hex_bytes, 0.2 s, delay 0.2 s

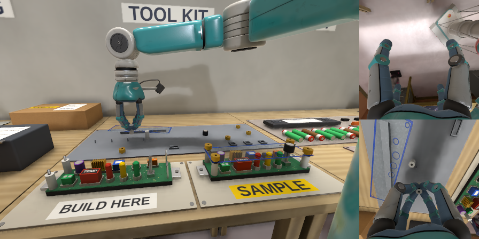R -140 147 415, -1 100 0, -46 0 -89, 6, tips 0 -9 122, 9 0 122, 0 10 122, -11 0 121. L -446 -92 -215, 0 100 0, 70 0 72, 126, tips 0 73 123, 73 0 123, 0 -73 123, -73 0 123. Base. Head -46 17. Camera 1055, 0 29 96, 100 0 0

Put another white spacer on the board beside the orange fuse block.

9E18CC7CC8037F67B7FFF800800800800800800800800800800800800800800800800800800000800800800800800800800800800800800800800800800800800
